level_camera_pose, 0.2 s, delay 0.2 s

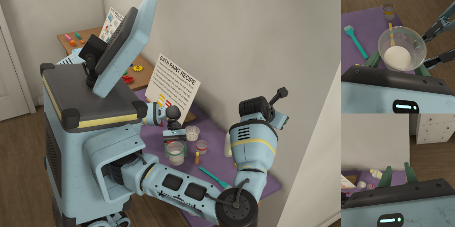R 373 641 811, 62 58 54, 66 -1 -75, 35. L 30 1035 1023, 6 65 -76, -99 11 1, 76. Base. Camera 1127, 0 61 79, 100 0 0
R593660453562558554566499425035 L508759506506565424401511501076 B500500500

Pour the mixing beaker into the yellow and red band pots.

L522758486521567429405532503073
